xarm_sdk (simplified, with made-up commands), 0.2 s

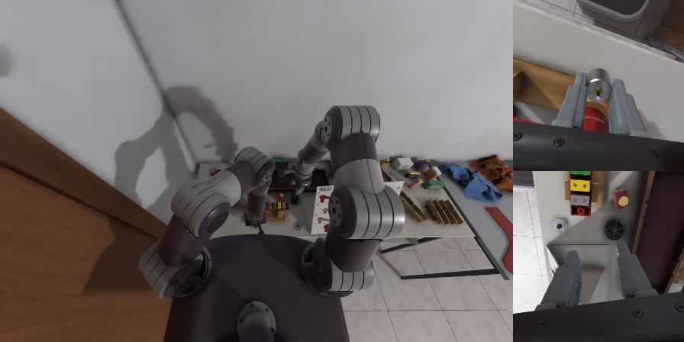R 404 -186 1019, 0 1 -100, 97 26 1, 42. L 277 4 869, 1 0 -100, -15 99 -1, 28. Base. Head 0 56. Camera 14 -2 1736, 56 0 -83, 0 -100 0
right.set_servo_cartesian([403.7, -186.2, 1019.5, 179.7, -0.3, 104.9])
right.set_gripper_position(381)
left.set_servo_cartesian([277.0, 3.9, 869.3, -179.7, 0.7, -171.1])
left.set_gripper_position(252)
base.move(0.0, 0.0, 0.0)
head.move(-0.1, 56.0)

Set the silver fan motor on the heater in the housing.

right.set_servo_cartesian([403.6, -186.0, 1019.6, 179.6, -0.3, 104.9])
left.set_servo_cartesian([289.3, 5.7, 906.4, -179.7, 0.2, -172.1])
left.set_gripper_position(222)
base.move(0.0, 0.1, 0.0)
